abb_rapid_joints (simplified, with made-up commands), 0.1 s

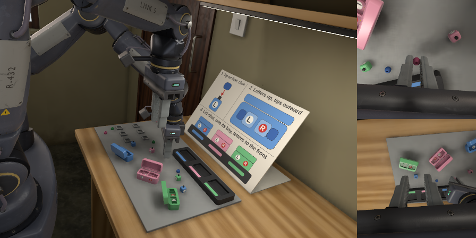R joints -13 12 7 100 -21 77 26, 401 -167 251, 0 0 -100, 0 100 0, 24. L joints -25 58 3 76 -25 57 22, 517 -30 45, 0 0 -100, 34 94 0, 11. Torso joints 439. Base. Camera 131 -673 531, 49 76 -43, 87 -48 13
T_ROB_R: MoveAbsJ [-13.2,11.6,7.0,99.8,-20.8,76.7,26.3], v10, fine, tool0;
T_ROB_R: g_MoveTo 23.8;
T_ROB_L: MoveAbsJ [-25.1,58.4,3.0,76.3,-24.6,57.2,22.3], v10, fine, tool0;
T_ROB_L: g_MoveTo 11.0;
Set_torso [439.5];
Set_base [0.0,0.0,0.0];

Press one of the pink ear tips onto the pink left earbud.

T_ROB_L: MoveAbsJ [-21.5,51.9,2.8,83.4,-25.3,55.7,18.2], v300, fine, tool0;
T_ROB_L: g_MoveTo 8.4;
